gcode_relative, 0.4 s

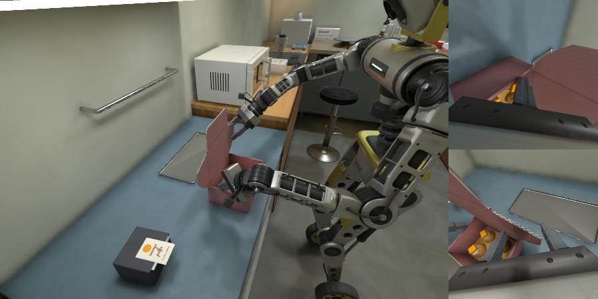R 566 -36 178, 69 32 -65, 42 -91 0, 71. L 562 214 107, 60 -43 -67, 55 -39 74, 0. Base. Camera 456 746 651, 14 -80 -58, -99 -16 -2

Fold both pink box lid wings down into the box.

T1 G91 G1 X1.4 Y4.9 Z-5.2 A-0.2 B-0.2 C-4.5 S71.0
T2 G91 G1 X0.8 Y0.4 Z-9.4 A0.1 B-0.2 C-0.4 S0.2
